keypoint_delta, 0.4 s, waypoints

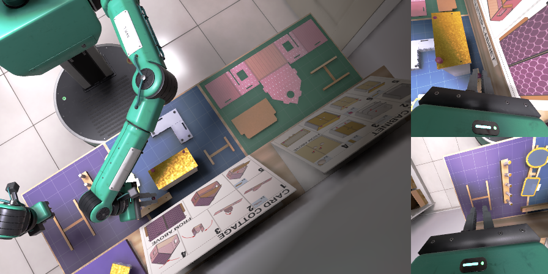R -491 1093 -28, 0 100 1, 85 0 53, 15. L -175 1138 31, 63 77 12, 18 0 -98, 10. Base. Camera 1288, 0 98 20, 100 0 0

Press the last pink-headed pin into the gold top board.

R499499501502501500502501500 L531429571496502507500502489 B500500500
